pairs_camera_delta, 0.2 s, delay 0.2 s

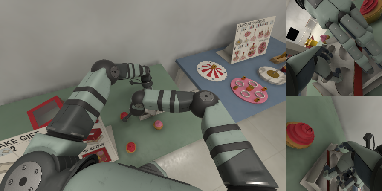R -36 65 702, 23 44 87, -39 -77 50, 81, tips 15 5 95, 14 76 96, 4 123 91, -14 117 87. L 32 42 735, 1 56 83, -37 -76 53, 25, tips 11 -13 90, 13 -66 90, 5 -37 56, -9 -35 50. Base. Head 14 55. Camera 657, 0 -57 -82

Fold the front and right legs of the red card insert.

R: position x=+16 y=+7 z=+2 rotation rx=-6.6 ry=+2.9 rz=-1.1 grip=-1 thumb thumb_x=-2 thumb_y=+0 thumb_z=+1 index index_x=-1 index_y=-2 index_z=+0 middle middle_x=+0 middle_y=-1 middle_z=+0 ring ring_x=+0 ring_y=+0 ring_z=+0 | L: position x=-2 y=+4 z=+3 rotation rx=-0.2 ry=-0.2 rz=+0.2 grip=-15 thumb thumb_x=+1 thumb_y=-3 thumb_z=+0 index index_x=+1 index_y=+5 index_z=+0 middle middle_x=+0 middle_y=+0 middle_z=+0 ring ring_x=+0 ring_y=+0 ring_z=+0 | base forward=+0 left=+0 turn_left=+0.0 | head pan=-0.1 tilt=-0.2
